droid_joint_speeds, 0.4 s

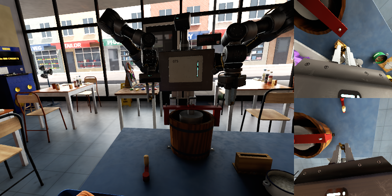R joints 138 28 -122 143 -56 8 10, 396 -197 284, 22 4 -98, 16 -99 0, 14. L joints 122 24 -112 117 -70 23 29, 462 170 271, 0 1 -100, -47 88 1, 15. Torso joints 696. Base. Camera 1150 -84 482, -95 -17 -26, -16 99 -5

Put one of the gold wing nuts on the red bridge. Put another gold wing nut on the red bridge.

[0.01, -0.33, 0.19, -0.35, 0.02, 0.25, 0.02, 1.00, 0.08, -0.13, 0.17, 0.14, 0.02, 0.10, 0.30, 1.00, 0.001, 0.000, 0.000, 0.000]
